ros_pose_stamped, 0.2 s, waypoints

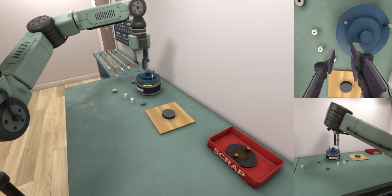R 760 35 159, 0 0 -100, 95 -30 0, 30. Base. Camera 319 -465 403, 58 61 -54, 71 -70 -4
pose: {position: {x: 0.7598, y: 0.0348, z: 0.1586}, orientation: {x: 0.806, y: 0.592, z: 0.002, w: 0.001}}
gripper: {position: 0.0299}
base: {forward: 0.0000, left: 0.0000, turn_left: 0.000}

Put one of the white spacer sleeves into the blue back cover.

pose: {position: {x: 0.7119, y: 0.0269, z: 0.1415}, orientation: {x: 0.806, y: 0.592, z: -0.001, w: -0.001}}
